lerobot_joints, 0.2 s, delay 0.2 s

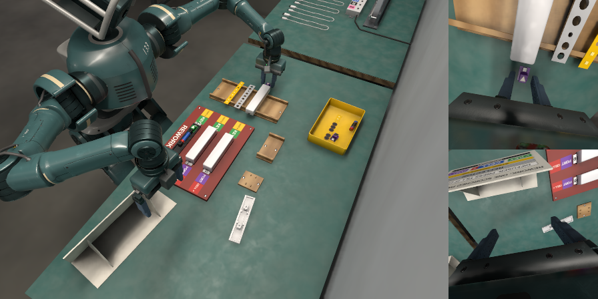R joints 116 51 -96 94 -72 104 -136, 460 -269 994, 0 0 -100, 0 100 0, 110. L joints 101 88 -110 108 -92 82 -65, 366 454 780, 0 0 -100, -100 -8 0, 33. Torso joints 260. Base. Camera 810 -506 1682, -35 50 -79, 83 56 -1
{"right_j1.pos": 116.3, "right_j2.pos": 51.2, "right_j3.pos": -95.6, "right_j4.pos": 94.3, "right_j5.pos": -72.2, "right_j6.pos": 103.6, "right_j7.pos": -135.6, "right_grip.pos": 100, "left_j1.pos": 100.8, "left_j2.pos": 87.8, "left_j3.pos": -109.8, "left_j4.pos": 107.9, "left_j5.pos": -92.3, "left_j6.pos": 81.5, "left_j7.pos": -64.9, "left_grip.pos": 30, "t1.pos": 259.7, "forward.pos": 0.0, "left.pos": 0.0, "turn_left.pos": 0.0}

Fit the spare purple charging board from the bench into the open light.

{"right_j1.pos": 116.3, "right_j2.pos": 51.2, "right_j3.pos": -95.6, "right_j4.pos": 94.3, "right_j5.pos": -72.2, "right_j6.pos": 103.6, "right_j7.pos": -135.6, "right_grip.pos": 100, "left_j1.pos": 100.8, "left_j2.pos": 87.8, "left_j3.pos": -109.7, "left_j4.pos": 107.9, "left_j5.pos": -92.3, "left_j6.pos": 81.5, "left_j7.pos": -64.9, "left_grip.pos": 8, "t1.pos": 259.7, "forward.pos": 0.0, "left.pos": 0.0, "turn_left.pos": 0.0}
